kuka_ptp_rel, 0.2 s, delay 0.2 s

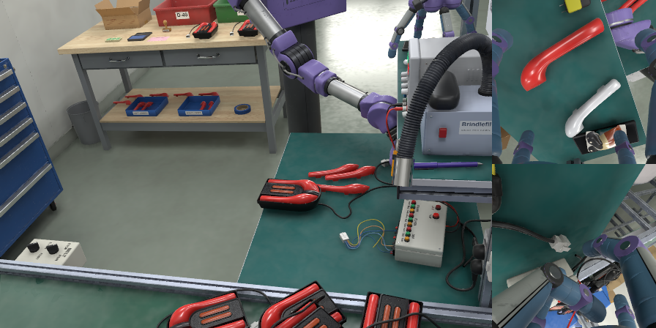R joints 39 -14 45 2 -44 10, 867 -59 48, 71 14 -69, 68 11 72, 56, tips 0 34 122, 29 0 179, 0 110 179, -30 0 179. L joints 79 -20 38 70 -164 161, 738 14 423, 0 0 -100, -36 -93 0, 195, tips 0 110 179, 110 0 179, 0 -110 179, -110 0 179. Camera 1725 -931 926, -80 29 -53, 41 90 -13

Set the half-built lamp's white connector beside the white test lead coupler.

R: PTP_REL {A1 1.60, A2 -0.07, A3 -4.21, A4 -3.64, A5 1.81, A6 3.35}
R: GRIP(55.5)
R: SET_thumb({thumb_x 0.0, thumb_y 1.0, thumb_z 1.0})
L: PTP_REL {A1 -0.01, A2 0.00, A3 0.03, A4 0.05, A5 -0.06, A6 0.06}
